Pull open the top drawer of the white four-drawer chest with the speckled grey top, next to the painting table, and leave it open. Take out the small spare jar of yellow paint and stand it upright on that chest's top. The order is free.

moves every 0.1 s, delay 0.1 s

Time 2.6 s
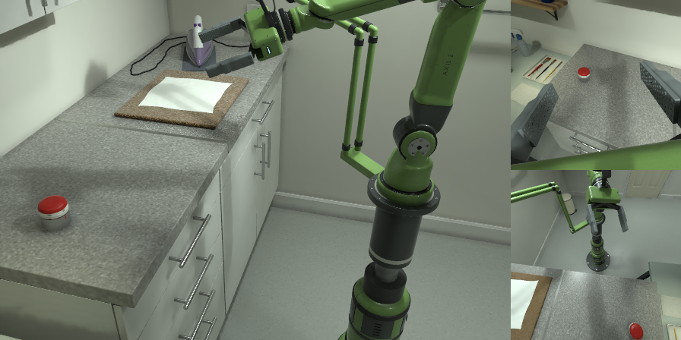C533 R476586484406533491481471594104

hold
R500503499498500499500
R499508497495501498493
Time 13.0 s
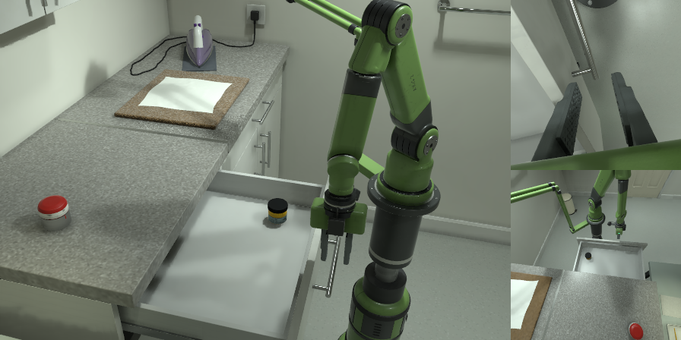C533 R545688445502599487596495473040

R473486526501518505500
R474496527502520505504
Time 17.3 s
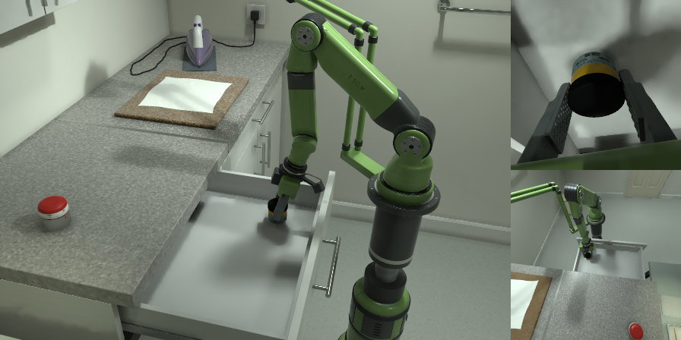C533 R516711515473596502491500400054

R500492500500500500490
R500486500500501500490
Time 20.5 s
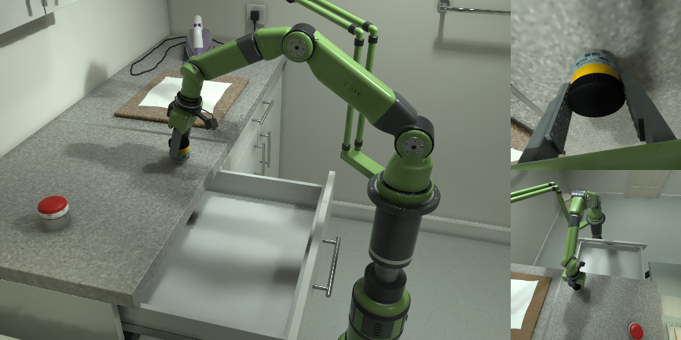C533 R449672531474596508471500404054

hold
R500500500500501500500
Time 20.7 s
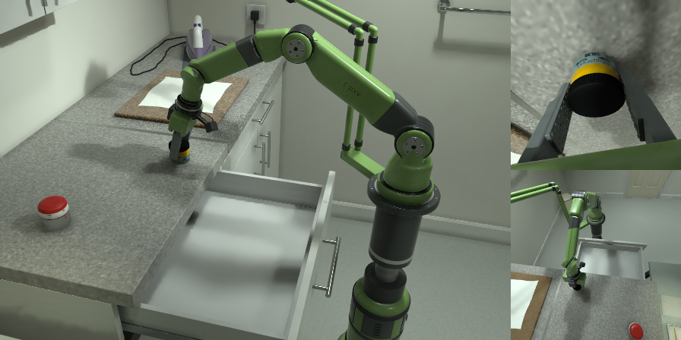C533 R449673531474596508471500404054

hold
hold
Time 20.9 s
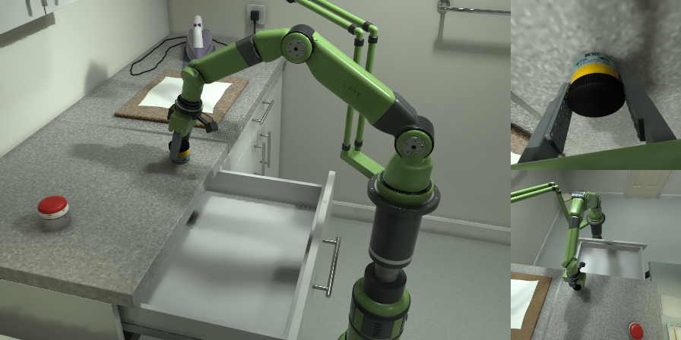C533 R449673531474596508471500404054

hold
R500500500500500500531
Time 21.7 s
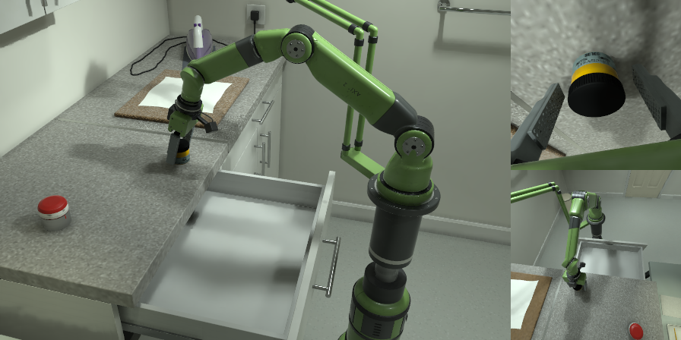C533 R449673531474596508470500405085

R502488499
R505477498500500500506
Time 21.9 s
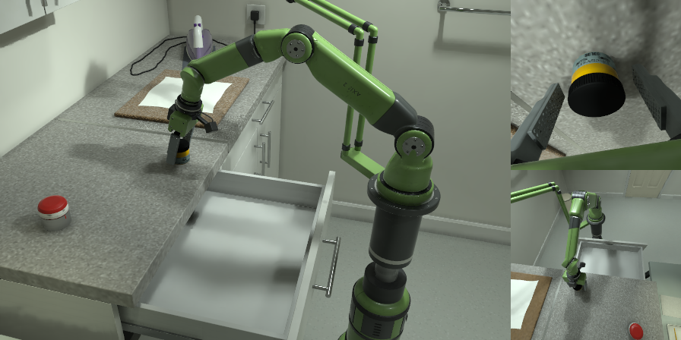C533 R449673531474596508470500405085

R509466497
R518462494500500500512
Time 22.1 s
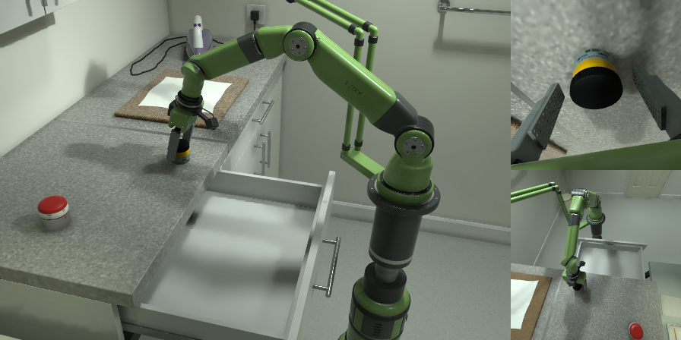C533 R450669531474596508470500405085

R528462491
R535467489500500500508
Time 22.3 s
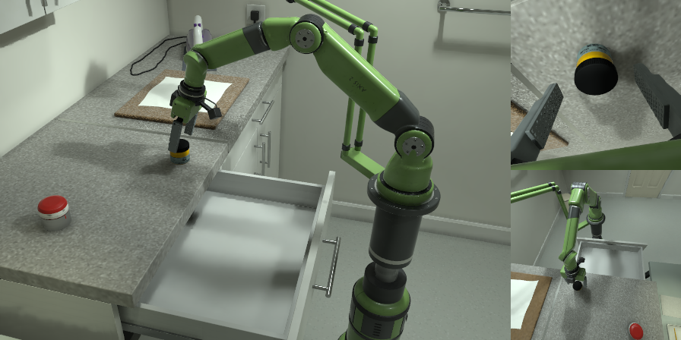C533 R453661530473596508470500405094

R537470489
R534475490
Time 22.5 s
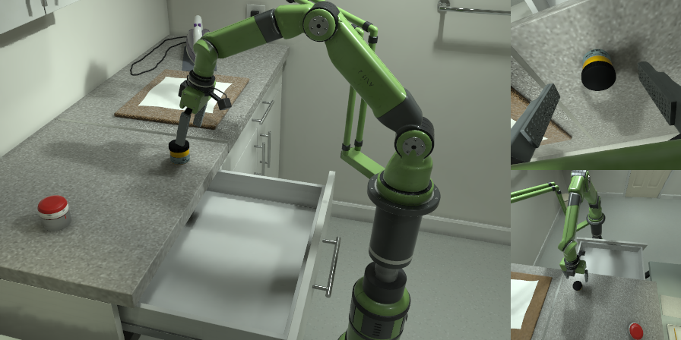C533 R458656529473596508470500405099

R527481492
R516490495
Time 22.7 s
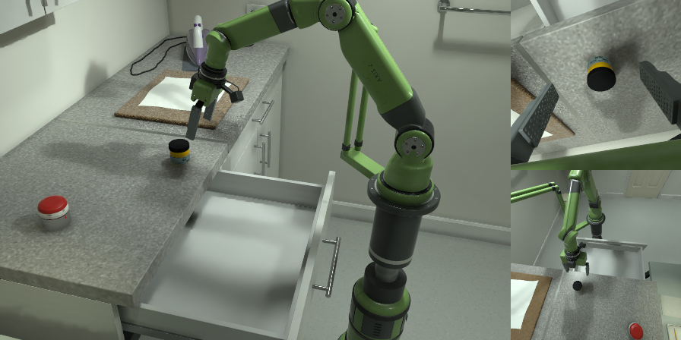C533 R467649526473596508470500405102

R507496497
R502499499
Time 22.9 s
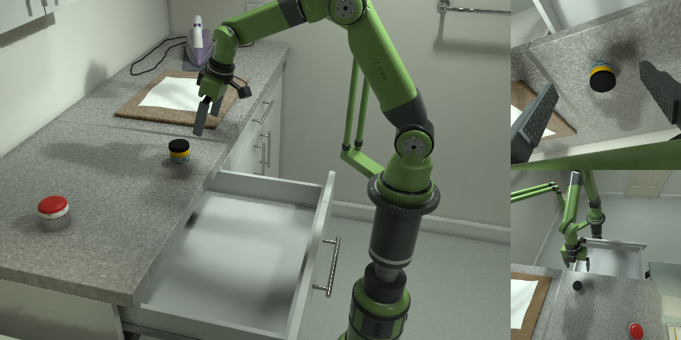C533 R470646525473596508470500405102

hold
hold
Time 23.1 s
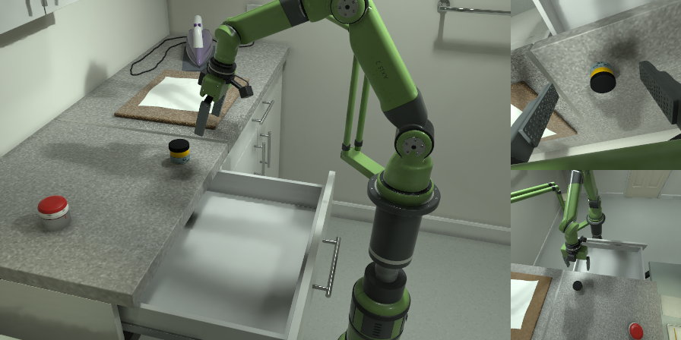C533 R471646524473596508470500405102

hold
hold
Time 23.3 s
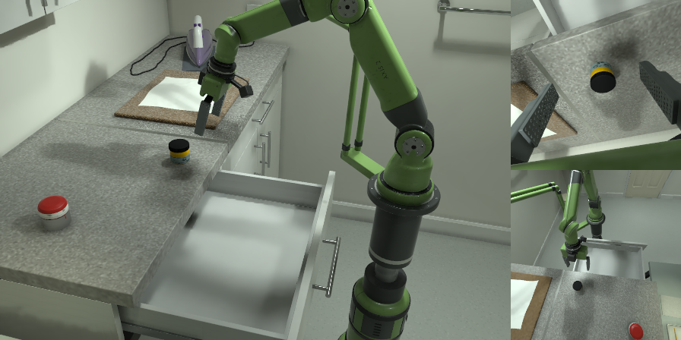C533 R471646525473596508470500405102

hold
hold
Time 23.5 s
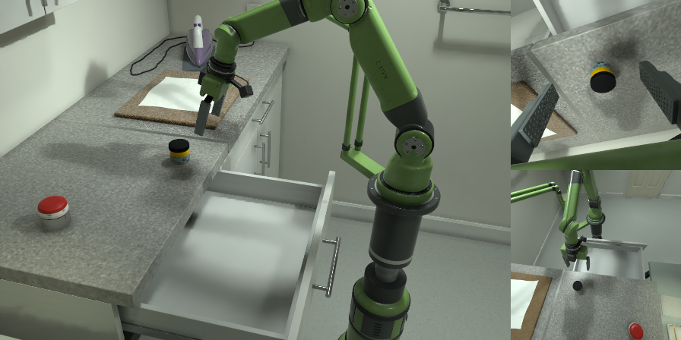C533 R471646525473596508470500405102

hold
hold
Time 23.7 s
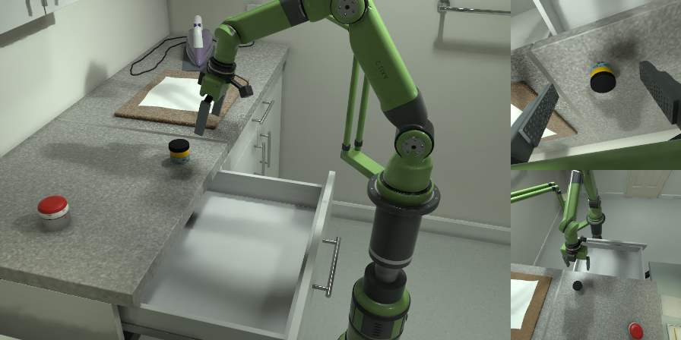C533 R471646525473596508470500405102

hold
hold
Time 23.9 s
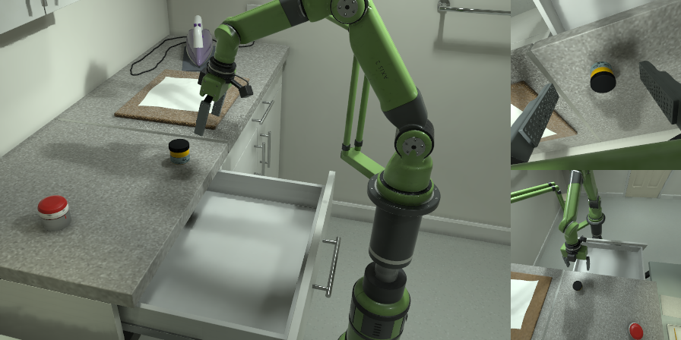C533 R471646525473596508470500405102

done
